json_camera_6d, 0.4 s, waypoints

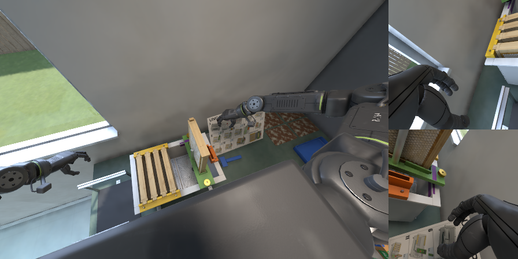R 165 -22 687, 0 54 84, -96 -23 14, 39, tips 13 13 104, 19 65 105, 6 65 105, -8 34 55, -18 33 50. L -462 149 532, 0 54 84, -27 81 -52, 42, tips 13 -12 104, 20 -67 106, 5 -67 105, -8 -33 56, -18 -33 50. Base. Head -19 57. Camera 865, 0 -54 -84
{"right": {"position": [0.165, -0.022, 0.687], "rotation": [-0.268, 0.808, -0.524, -0.964, -0.226, 0.144], "gripper": 0.039, "thumb": [0.013, 0.013, 0.104], "index": [0.019, 0.065, 0.105], "middle": [0.006, 0.065, 0.105], "ring": [-0.008, 0.034, 0.055], "little": [-0.018, 0.033, 0.050]}, "left": {"position": [-0.462, 0.149, 0.532], "rotation": [0.962, 0.232, -0.147, -0.275, 0.808, -0.521], "gripper": 0.042, "thumb": [0.013, -0.012, 0.104], "index": [0.020, -0.067, 0.106], "middle": [0.005, -0.067, 0.105], "ring": [-0.008, -0.033, 0.056], "little": [-0.018, -0.033, 0.050]}, "base": [0.000, 0.000, 0.000], "head": [-0.338, 0.999]}

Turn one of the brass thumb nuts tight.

{"right": {"position": [0.095, -0.012, 0.677], "rotation": [0.200, 0.822, -0.533, -0.980, 0.167, -0.111], "gripper": 0.040, "thumb": [0.013, 0.013, 0.104], "index": [0.020, 0.065, 0.105], "middle": [0.006, 0.065, 0.105], "ring": [-0.008, 0.034, 0.055], "little": [-0.018, 0.033, 0.050]}, "left": {"position": [-0.462, 0.149, 0.532], "rotation": [0.962, 0.232, -0.147, -0.275, 0.808, -0.522], "gripper": 0.042, "thumb": [0.013, -0.012, 0.104], "index": [0.020, -0.067, 0.106], "middle": [0.005, -0.067, 0.105], "ring": [-0.008, -0.033, 0.056], "little": [-0.018, -0.033, 0.050]}, "base": [0.000, 0.000, 0.000], "head": [-0.336, 0.999]}
